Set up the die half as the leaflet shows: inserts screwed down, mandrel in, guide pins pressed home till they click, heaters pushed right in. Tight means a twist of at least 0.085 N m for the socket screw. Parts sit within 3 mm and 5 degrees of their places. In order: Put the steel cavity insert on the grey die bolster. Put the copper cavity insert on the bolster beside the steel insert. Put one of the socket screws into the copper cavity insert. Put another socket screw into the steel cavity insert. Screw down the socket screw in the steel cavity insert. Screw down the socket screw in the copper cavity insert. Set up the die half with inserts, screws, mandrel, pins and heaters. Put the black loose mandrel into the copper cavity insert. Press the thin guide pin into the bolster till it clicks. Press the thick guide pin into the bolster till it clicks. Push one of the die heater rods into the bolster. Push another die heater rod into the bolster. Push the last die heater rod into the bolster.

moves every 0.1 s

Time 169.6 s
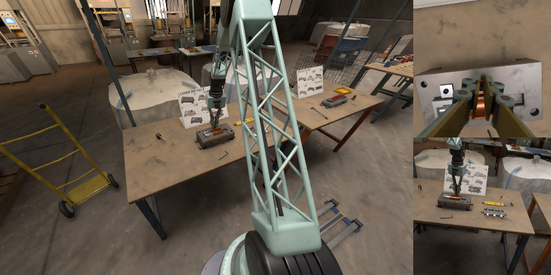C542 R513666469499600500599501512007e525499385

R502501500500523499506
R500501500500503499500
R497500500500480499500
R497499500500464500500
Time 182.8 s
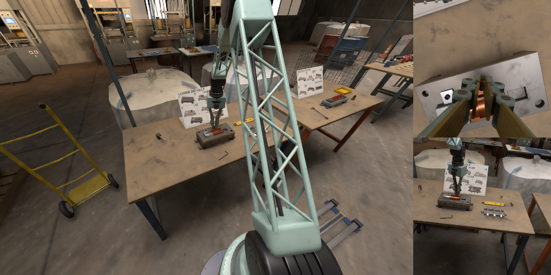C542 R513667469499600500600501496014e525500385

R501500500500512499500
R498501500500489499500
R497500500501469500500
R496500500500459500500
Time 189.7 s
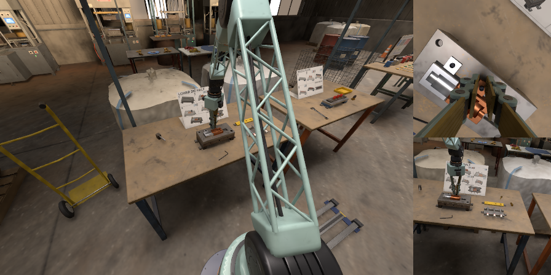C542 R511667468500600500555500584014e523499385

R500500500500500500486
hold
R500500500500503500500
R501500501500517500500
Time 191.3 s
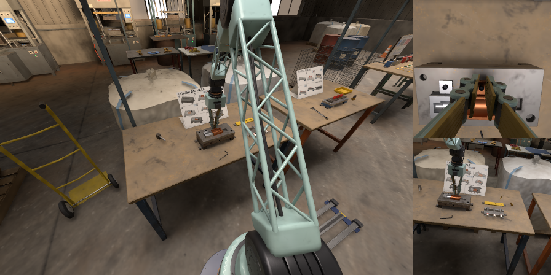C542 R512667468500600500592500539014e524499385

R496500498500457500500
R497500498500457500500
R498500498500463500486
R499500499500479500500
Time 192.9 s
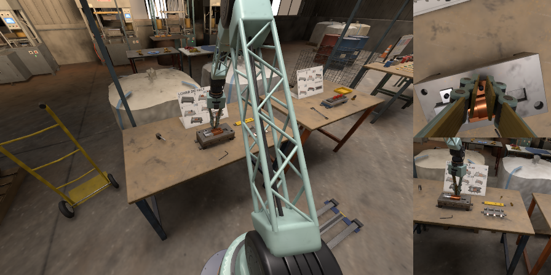C542 R513667469500600500599500514014e525499385

R496500499500457500500
R496500499500457500500
R496500498500457500500
R497500497500458500500
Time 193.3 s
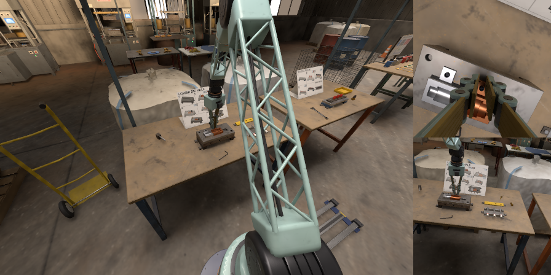C542 R511667468500600500572500569014e524499385

R498500498500467500486
R499500499500484500500
R500500500500506500500
R502500501500526500500
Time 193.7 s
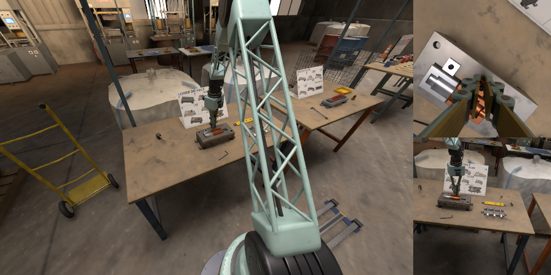C542 R511667468500600500563500578008e523499385

R503500502500539500500
R503500502500543500500
R504500501500544500500
R504500501500544500500
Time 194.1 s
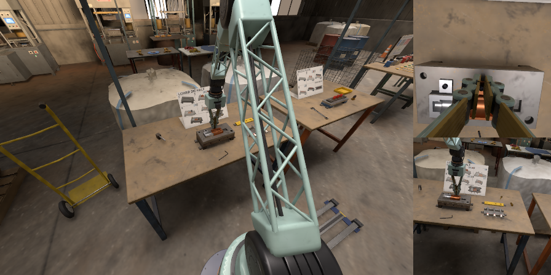C542 R512667469500600500596500527007e524500385

R504500500500543500510
R503500500500531500506
R501500500500514499500
R499501500500491499500
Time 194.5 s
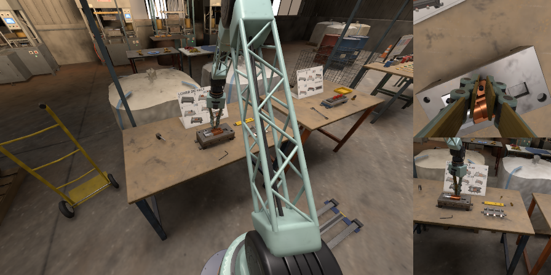C542 R513667469500600500600500492014e525499385

R497501500500471499500
R496500499500460500500
R496499499500457500500
R497500498500457500500
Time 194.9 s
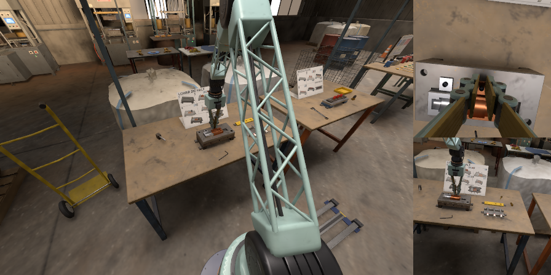C542 R512667469500600500588500548014e524499385

R497500497500457500500
R497500497500459500500
R498500498500472500500
R499500499500488500500
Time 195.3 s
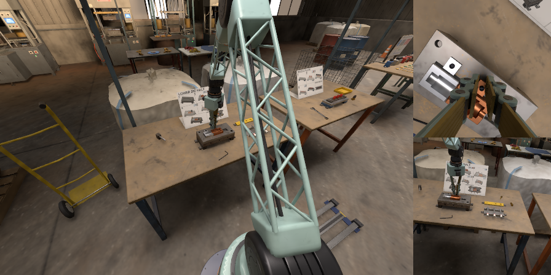C542 R511667467500600500555500584014e523499385

R500500500
hold
R500500500500501500486
hold
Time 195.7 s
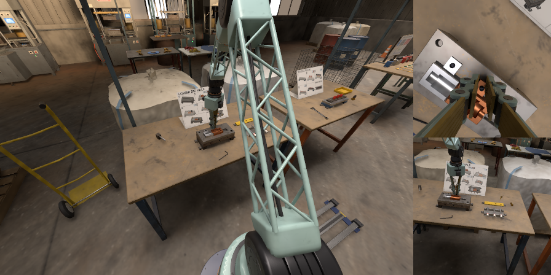C542 R511667467500600500555500584014e523499385

R500500500500502500500
R501500502500514500500
R502500502499530500500
R503500502500540500500
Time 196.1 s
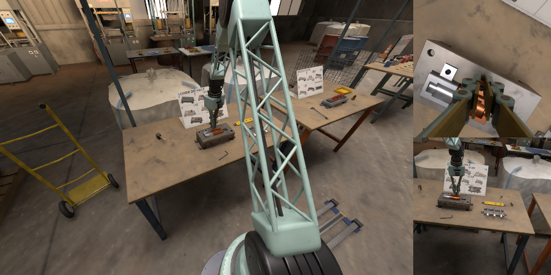C542 R511667468500600500576500565008e523499385

R503500502500543500500
R504500501500543500500
R504500501500543500500
R504500500500540499510
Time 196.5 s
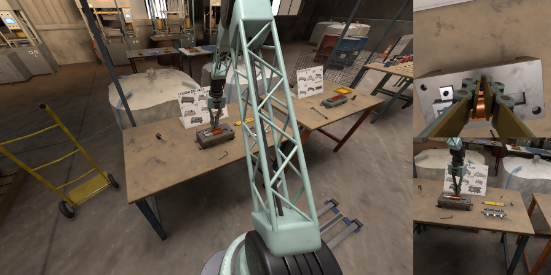C542 R513667469499600500600501507007e525500385

R502500500500526499506
R500500500500508499500
R498501500500484500500
R497501500500466500500
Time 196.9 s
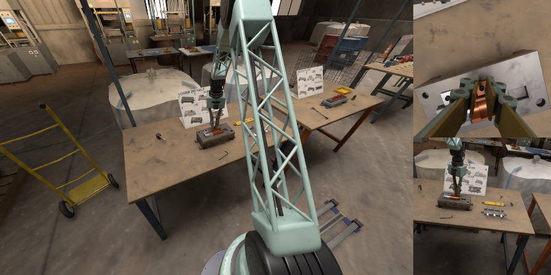C542 R513667469500600500600500507014e525500385

R497500499500458500500
R496499498501457500500
R496500498501457500500
R497500498500457500500
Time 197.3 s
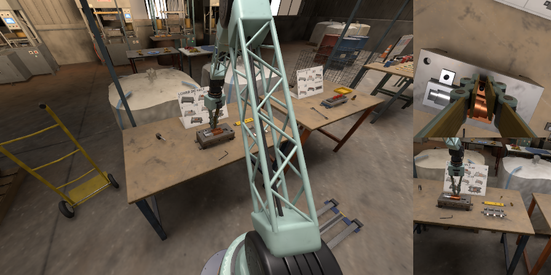C542 R511667468500600501576500565014e524499385

R498500498500461500486
R499500498500477500500
R500500499500496500500
R501500501500519500500
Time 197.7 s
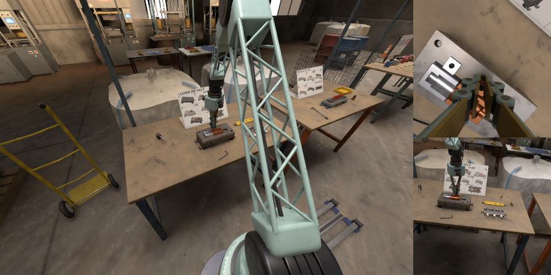C542 R511667468500600500559500581008e523499385

R502500502499535500500
R503500502499542500500
R503500502500543500500
R504500501501543500500
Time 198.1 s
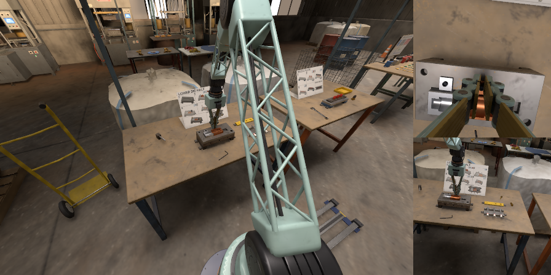C542 R512667469499600500594501534007e524500386

R504500501501544499500
R503500500499537499510
R502500500499521499506
R500500500500501500500
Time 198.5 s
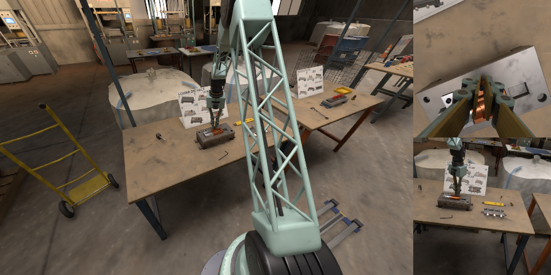C542 R513667469500600500600500491010e525500385

R498500500501478500500
R496501500500463500500
R496500499500457499500
R496500498500457500500
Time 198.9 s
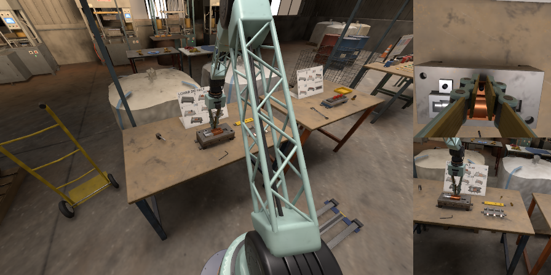C542 R512667469500600500591500542014e524500385

R497500498500457500500
R497500498500458500500
R497500498500466500486
R499500498500482500500
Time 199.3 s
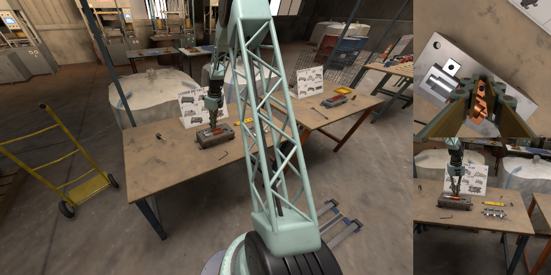C542 R511667468500600500556500583012e523499385

R501500500500503500500
R502500501500524500500
R503500502500538500500
R503500502500543500500
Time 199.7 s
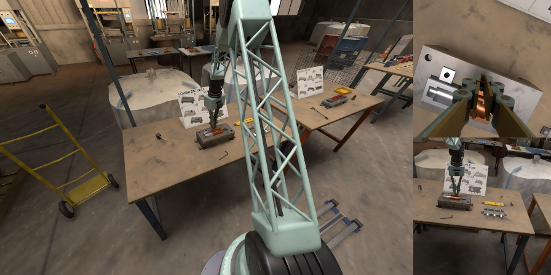C542 R512667468500600500582500557007e523499385

R504500501500544500500
R504500501500544500500
R504500500500543500510
R503500500500532500506
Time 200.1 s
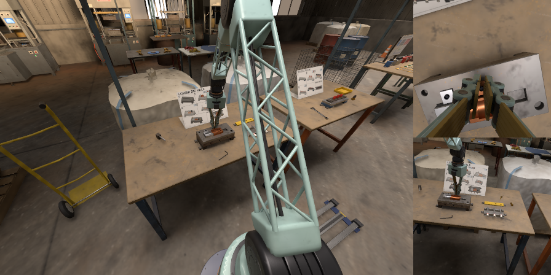C542 R513667469499600500600501499007e525500385

R501500499500516499500
R499500499500494499500
R497501500500473499500
R497500500500460500500
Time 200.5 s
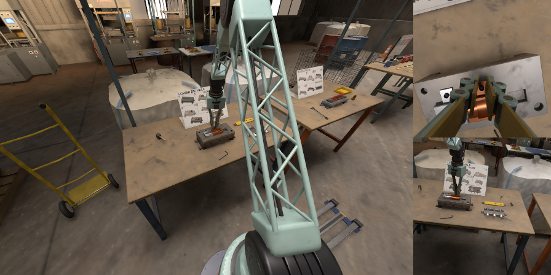C542 R513667469500600500599500516014e524499385

R496500499500456500500
R497500498500457500500
R497500498500458500500
R497500498500458500500
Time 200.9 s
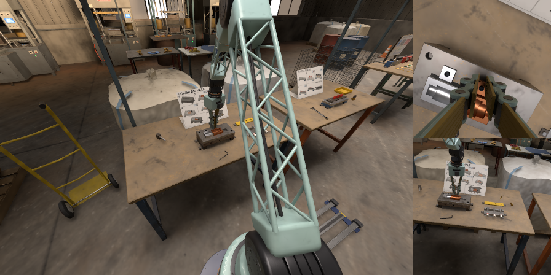C542 R511667468500600500570500572014e524499385

R498500498500470500500
R499500499500487500500
hold
hold
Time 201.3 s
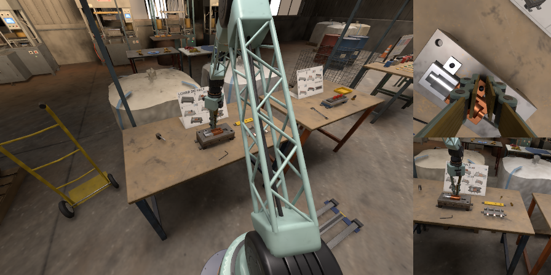C542 R511667468500600500554500584014e523499385

R500500500500501500486
R500500500500504500500
R501500501500518500500
R502500502500533500500
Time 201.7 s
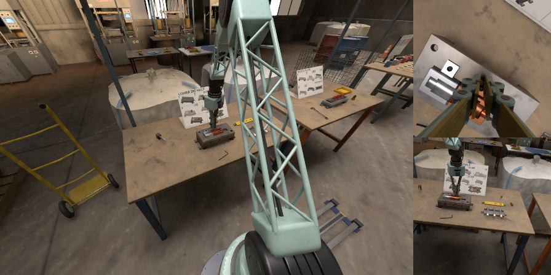C542 R511667468500600500568500573008e523499385

R503500502500541500500
R504500502500543500500
R504500501500543500500
R504500500500543500500
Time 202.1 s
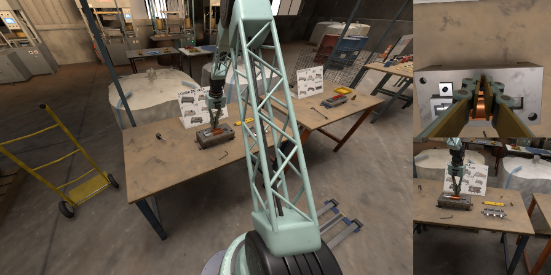C542 R513667469499600500598501519007e524500385

R503500500500538499510
R502500500500522499506
R500500499500503499500
R498501499500480500500
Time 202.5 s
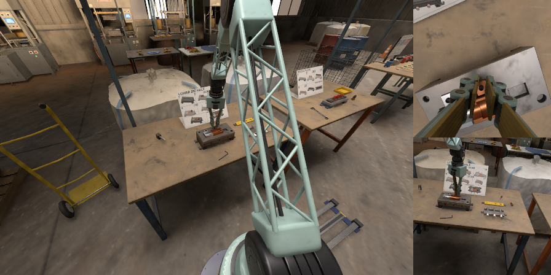C542 R513667469500600500600500496014e525499385

R496501500500464500500
R496500500500457500500
R496499499500457500500
R497500498500458500500
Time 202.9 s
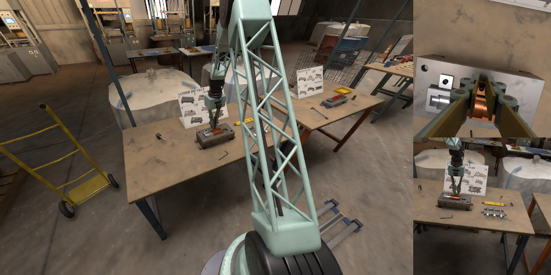C542 R512667468500600500584500554014e524500385

R497500497500457500500
R498500497500464500486
R499500499500480500500
R500500500500501500500
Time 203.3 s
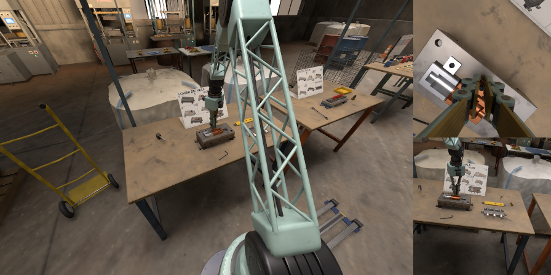C542 R511667468500600500555500583008e523499385

R501500501500523500500
R502500502500537500500
R503500502500543500500
R504500502500544500500
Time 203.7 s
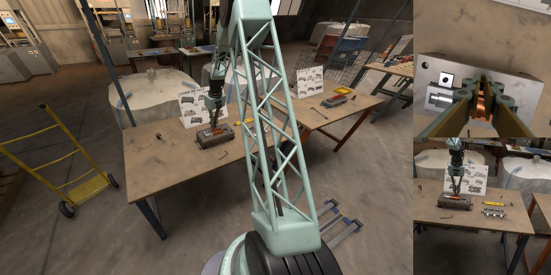C542 R512667469500600500590500545007e524499385

R504500501500543500500
R504500501500543500500
R503500500500534499510
R501500500500517499506
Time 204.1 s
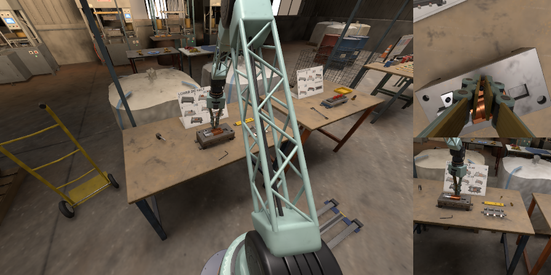C542 R513667469500600500600500492007e525500385

R499500500500495500500
R498501500500474500500
R497501500500461500500
R496500499500457500500
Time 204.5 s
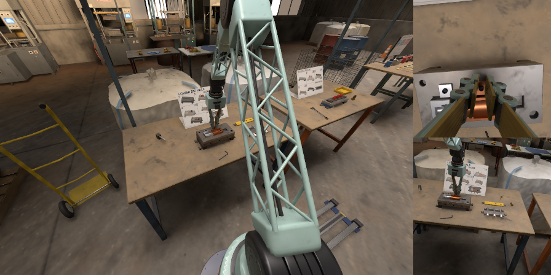C542 R512667469500600500595500531014e524500385

R496499498500457500500
R496500498500458500500
R497500497500458500486
R498500498500468500500
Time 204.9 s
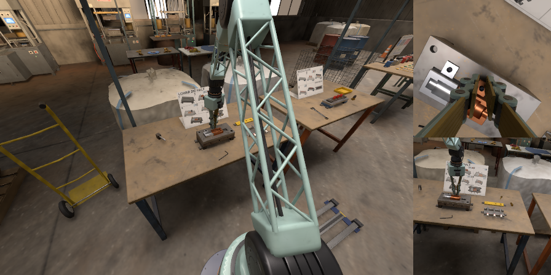C542 R511667468500600500560500580013e523499385

hold
R501500500500508500500
R502500502500528500500
R503500502500540500500
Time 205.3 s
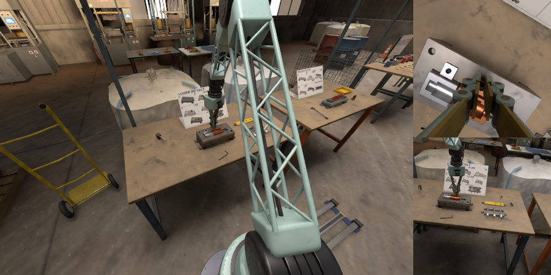C542 R511667468500600500574500567008e524499385

R503500502500543500500
R503500501500543500500
R504500501500543499500
R504500500500542499510
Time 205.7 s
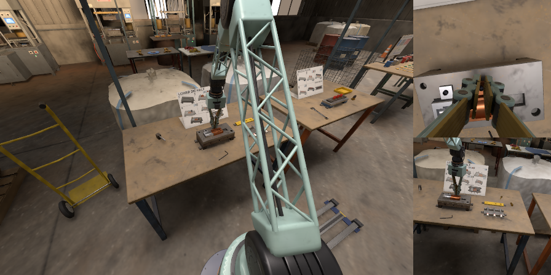C542 R513667469500600500600500510007e525500385

R503500500500529499506
hold
R498501500500489500500
R496501500500469500500
